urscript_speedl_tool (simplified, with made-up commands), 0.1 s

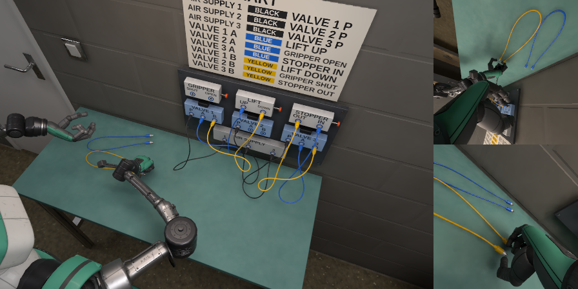R -318 1092 657, 0 100 -1, 24 1 97, 12, tips 17 28 106, 18 66 107, 6 43 75, -9 40 66, -21 39 59. L -475 835 729, 73 -3 68, -41 -81 41, 29, tips 15 -25 124, 24 -68 125, 6 -69 125, -10 -40 66, -21 -39 60. Base. Camera 1104, -1 80 59, 100 1 0

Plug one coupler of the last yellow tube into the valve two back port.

right: speedl(in_tool([0.011, -0.030, 0.026, 0.00, 0.00, 0.00]), a=5)
right: rq_move(223)
right: set_thumb([0.000, 0.000, 0.000])
right: set_index([0.000, 0.000, 0.000])
right: set_middle([0.000, 0.000, 0.000])
right: set_ring([0.000, 0.000, 0.000])
right: set_little([0.000, 0.000, 0.000])
left: speedl(in_tool([0.000, 0.000, 0.000, 0.00, 0.00, 0.00]), a=5)
left: rq_move(179)
left: set_thumb([0.000, 0.000, 0.000])
left: set_index([0.000, 0.000, 0.000])
left: set_middle([0.000, 0.000, 0.000])
left: set_ring([0.000, 0.000, 0.000])
left: set_little([0.000, 0.000, 0.000])
set_base([0.000, 0.000, 0.00])
